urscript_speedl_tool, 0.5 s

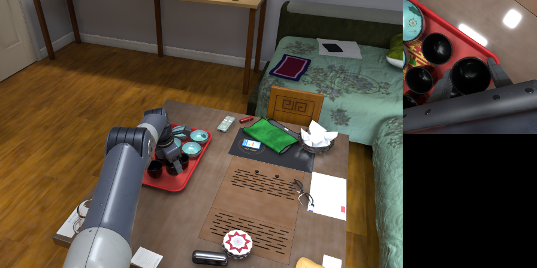R -91 844 936, 23 97 12, 50 -1 -87, 61. Base. Camera 930, 0 60 80, 100 -1 0

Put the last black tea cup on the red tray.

speedl(in_tool([-0.010, -0.002, 0.051, 0.00, 0.00, 0.00]), a=5)
rq_move(128)
set_base([0.000, 0.000, 0.000])
